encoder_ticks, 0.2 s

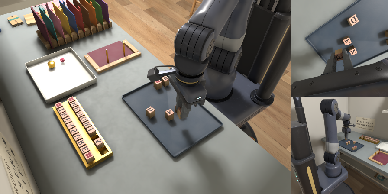R joints -22 8 97 0 75 37, 371 130 867, 0 0 -100, -25 -97 0, 19. Torso joints 284. Base. Camera 706 423 1390, -39 -55 -74, -82 58 0
1793,2135,3150,2050,2904,2469,19,284,0,0,2048

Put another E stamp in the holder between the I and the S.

1859,2211,3068,2051,2913,2135,15,284,0,0,2048
